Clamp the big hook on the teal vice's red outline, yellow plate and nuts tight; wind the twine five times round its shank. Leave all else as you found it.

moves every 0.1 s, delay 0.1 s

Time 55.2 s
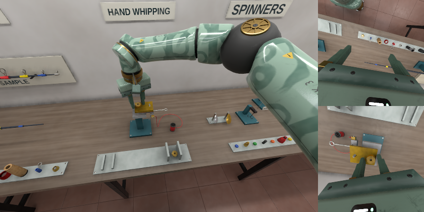C545 R476585341500600500413500452033e540517311 L381561286500600499401500487110e360529222 E492545

hold
hold
R500500499500504500500
R500500499500525500500
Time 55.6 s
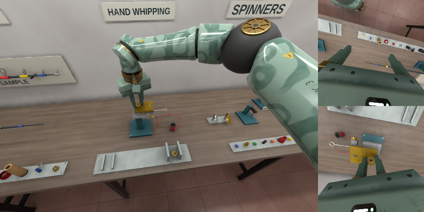C545 R476585341500600500412500452022e540517311 L381561286500600499401500487110e360529222 E492545

R500500499500547500500
R500500499500559500500
R500500499500560500500
R500500499500561500500
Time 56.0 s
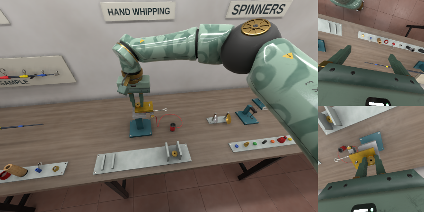C545 R476585341500600500400500507022e540518311 L381561286500600499401500487110e360529222 E492545

R500500499500561500500
R500500499500562500500
R500500499500561500500e500505502
R500500499500561500500
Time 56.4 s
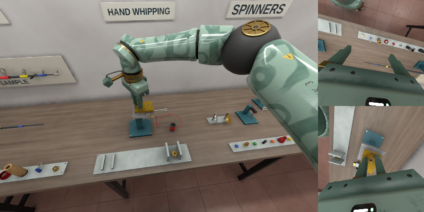C545 R476585341500600500453500588022e541519311 L381561286500600499401500487110e359529222 E492545

R500500499500561500500
R500500499500561500500
R500500499500562500500
R500500500500561500500
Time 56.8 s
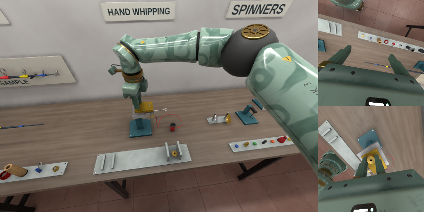C545 R476586341500600500539500592022e541520312 L381561286500600499401500487110e359529222 E492545

R500500500500561500500
R500500500500562500500
R500500500500562500500
R500500500500561500500
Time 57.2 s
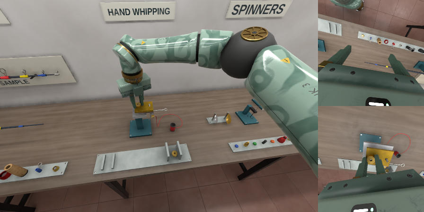C545 R476586341500600500593500537022e542521312 L381561286500600499401500487110e360529222 E492545

R500500500500562500500
R500500499500561500500
R500500499500561500500
R500500499500562500500
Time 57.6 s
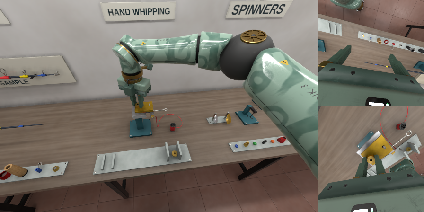C545 R476586341500600500581500442022e542523312 L381561286500600499401500487110e360529222 E492545

R500500499500562500500e501509502
R500500499500561500500
R500500499500561500500
R500500499500561500500
